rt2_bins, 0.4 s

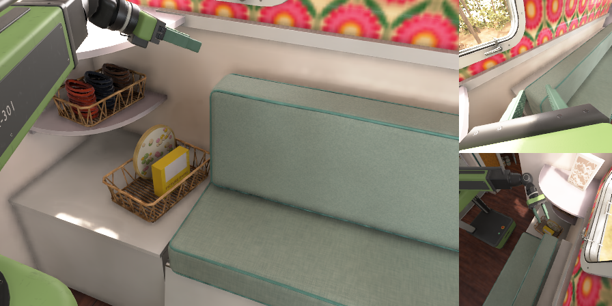R 778 111 511, 70 -54 -47, -59 -81 5, 50. Camera -13 -311 836, 76 30 -58, 38 -92 2

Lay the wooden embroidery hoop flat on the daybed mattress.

0 128 128 103 128 128 128 139
